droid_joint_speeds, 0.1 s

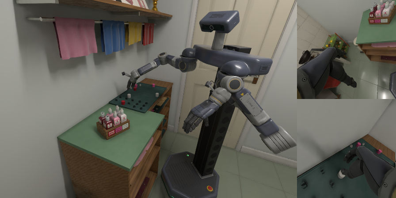R joints 72 86 -114 78 44 -73 134, 471 -596 103, 28 -15 -95, -25 -96 8, 25, tips 15 27 125, 23 67 125, 6 67 126, -10 40 66, -21 39 59. L joints 101 63 -54 144 79 -101 28, 293 293 265, 0 0 -100, -100 0 0, 96, tips 15 12 123, 21 -106 124, 4 -106 125, -13 -107 122, -28 -104 102. Torso joints 580. Base. Camera 677 765 678, -26 -85 -45, -96 28 4

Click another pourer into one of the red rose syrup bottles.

[0.22, -0.16, -0.07, -0.50, -0.14, 0.43, 0.02, 0.74, 0.000, 0.000, 0.000, 0.000, 0.000, 0.000, 0.000, 0.000, 0.000, 0.000, 0.000, 0.000, 0.000, 0.000, 0.000, 0.02, -0.03, -0.03, 0.01, -0.03, 0.01, -0.02, 0.00, 0.000, 0.000, 0.000, 0.000, 0.000, 0.000, 0.000, 0.000, 0.000, 0.000, 0.000, 0.000, 0.000, 0.000, 0.000, 0.006, 0.000, 0.000, 0.00]
